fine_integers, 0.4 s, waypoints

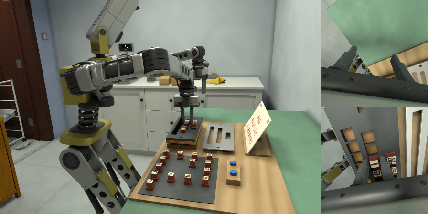R 418 18 76, 0 0 -100, 100 -9 0, 26. L 455 323 153, 0 0 -100, 70 -71 0, 80. Base. Camera 505 -1027 448, -19 94 -28, 98 18 -5
41776,1763,7576,-23158,-21210,-35,2622,45534,32345,15296,-29033,-11928,0,8000,0,0,0

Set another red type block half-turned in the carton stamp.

41418,-196,10909,-24781,-19288,-24,2622,45535,32343,15298,-29034,-11927,-1,8000,-2,-2,-3
